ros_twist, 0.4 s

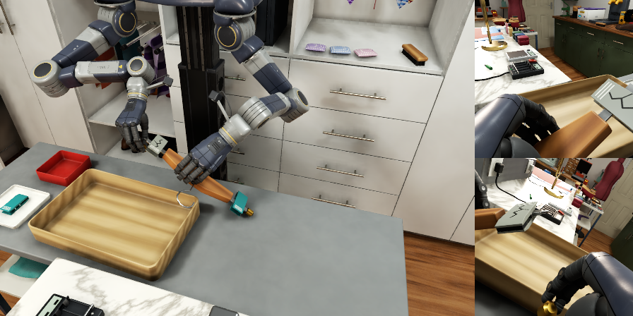R 416 28 130, 22 23 -95, 97 0 23, 10, tips 14 33 124, 23 60 125, 6 56 125, -10 43 56, -22 42 51. L 484 200 143, 2 -63 -77, -98 15 -14, 40, tips 16 -19 124, 21 -73 125, 4 -74 125, -12 -73 121, -27 -70 109. Base. Camera 1142 561 743, -75 -24 -61, -31 95 0

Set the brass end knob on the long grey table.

right_twist: {linear: {x: -0.027, y: -0.003, z: -0.052}, angular: {x: -0.20, y: 0.33, z: -0.62}}
right_gripper: {position: 0.000}
right_thumb: {thumb_x: 0.000, thumb_y: 0.000, thumb_z: 0.000}
right_index: {index_x: 0.000, index_y: 0.000, index_z: 0.000}
right_middle: {middle_x: 0.000, middle_y: 0.000, middle_z: 0.000}
right_ring: {ring_x: 0.000, ring_y: 0.000, ring_z: 0.000}
right_little: {little_x: 0.000, little_y: 0.000, little_z: 0.000}
left_twist: {linear: {x: 0.000, y: 0.001, z: 0.000}, angular: {x: 0.00, y: 0.00, z: 0.00}}
left_gripper: {position: 0.025}
left_thumb: {thumb_x: 0.000, thumb_y: 0.000, thumb_z: 0.000}
left_index: {index_x: 0.000, index_y: 0.000, index_z: 0.000}
left_middle: {middle_x: 0.000, middle_y: 0.000, middle_z: 0.000}
left_ring: {ring_x: 0.000, ring_y: 0.000, ring_z: 0.000}
left_little: {little_x: 0.000, little_y: 0.000, little_z: 0.000}
cmd_vel: {linear: {x: 0.000, y: 0.000}, angular: {z: 0.000}}
